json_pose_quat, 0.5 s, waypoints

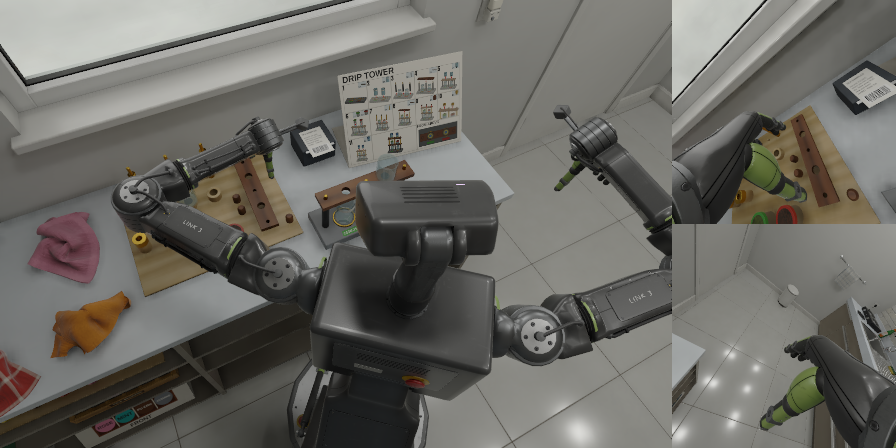R 489 -372 1135, -1 1 -100, 58 -82 -1, 96, tips 15 -12 123, 21 106 124, 4 106 125, -13 107 122, -28 104 102. L 435 415 1029, -1 -1 -100, -72 -69 1, 94, tips 15 8 124, 24 -101 126, 7 -101 125, -10 -40 66, -21 -39 60. Base. Camera -262 68 1941, 51 10 -85, 23 -97 3
{"right": {"position": [0.489, -0.372, 1.135], "rotation": [0.004, -0.953, -0.303, 0.002], "gripper": 0.096, "thumb": [0.015, -0.012, 0.123], "index": [0.021, 0.106, 0.124], "middle": [0.004, 0.106, 0.125], "ring": [-0.013, 0.107, 0.122], "little": [-0.028, 0.104, 0.102]}, "left": {"position": [0.435, 0.415, 1.029], "rotation": [0.005, 0.920, -0.392, -0.004], "gripper": 0.094, "thumb": [0.015, 0.008, 0.124], "index": [0.024, -0.101, 0.126], "middle": [0.007, -0.101, 0.125], "ring": [-0.010, -0.040, 0.066], "little": [-0.021, -0.039, 0.060]}, "base": [0.000, 0.000, 0.000]}

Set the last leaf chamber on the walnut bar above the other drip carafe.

{"left": {"position": [0.387, 0.610, 0.995], "rotation": [0.000, 0.947, -0.320, -0.008], "gripper": 0.095, "thumb": [0.015, 0.009, 0.124], "ring": [-0.010, -0.040, 0.065], "little": [-0.021, -0.039, 0.059]}}
